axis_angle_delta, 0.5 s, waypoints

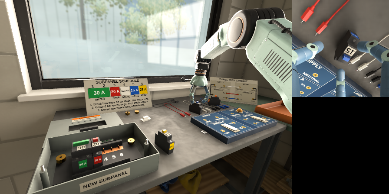R 489 -370 87, -1 0 -100, 12 -99 0, 68, tips 0 -42 147, 36 21 147, -36 21 147. Base. Camera 59 332 330, 76 -57 -30, -59 -81 5

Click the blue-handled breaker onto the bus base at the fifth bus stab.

position: 0.0 0.0 -2.4; rotation: -0.71 -0.20 0.68 0.3; gripper: 6.0; thumb: 0.0 0.6 0.0; index: -0.5 -0.3 0.0; middle: 0.5 -0.3 0.0
base: 0.0 0.0 0.0
